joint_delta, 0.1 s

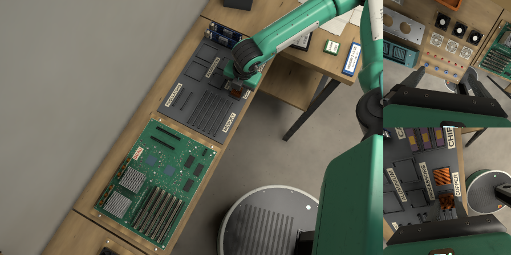R joints 55 85 -80 126 -107 72 -34, 385 -422 17, 0 0 -100, -97 22 0, 34. L joints 92 65 -83 115 94 -98 51, 510 333 224, 0 0 -100, 0 -100 0, 110. Torso joints 636. Base. Camera 399 97 981, 10 -33 -94, -96 -27 0

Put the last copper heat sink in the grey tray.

R490494494492489488501466 B500500500
